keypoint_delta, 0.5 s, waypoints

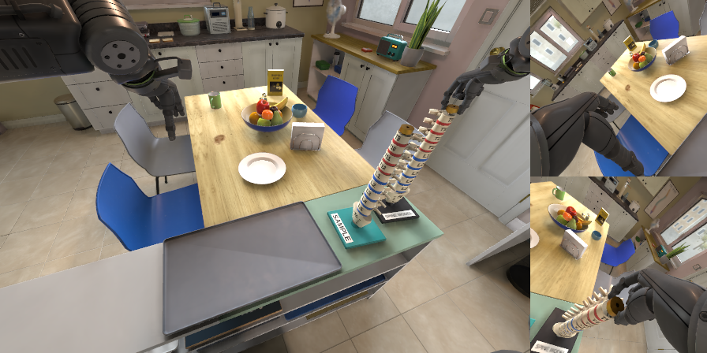R 487 251 514, -1 100 0, 5 0 100, 4, tips -1 28 104, 25 51 105, 6 38 58, -9 35 52, -18 34 48. L -189 227 398, 0 100 0, 14 0 -99, 81, tips 13 10 103, 18 -89 104, 3 -90 105, -11 -90 102, -24 -88 86. Base. Head -8 44. Camera 662, 0 70 72, 100 0 0

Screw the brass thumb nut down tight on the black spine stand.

R500500500501500504500500495t512506498i491494497m500500500r500500499l500500500 L500500500500500500500500500 B500500500 E500500
